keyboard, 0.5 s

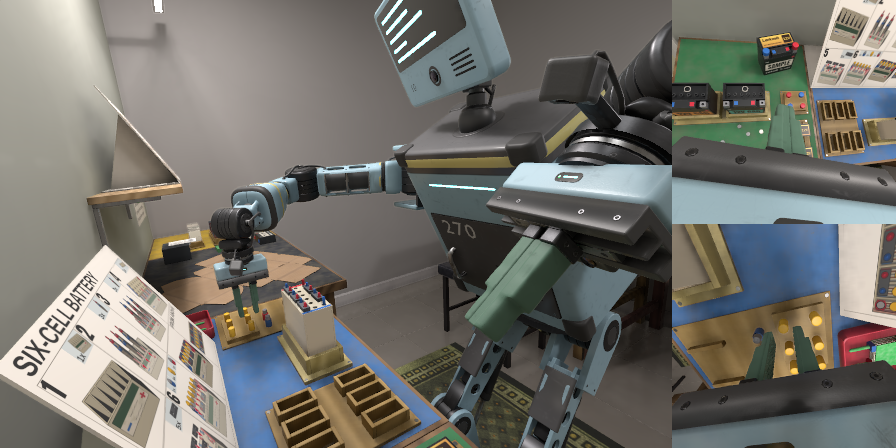R -241 340 698, 0 100 0, -90 1 -44, 23. L 97 124 208, -70 70 -15, -21 0 98, 0. Base. Camera 408, -2 22 98, 100 10 0

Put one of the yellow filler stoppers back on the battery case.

R> a1 f21
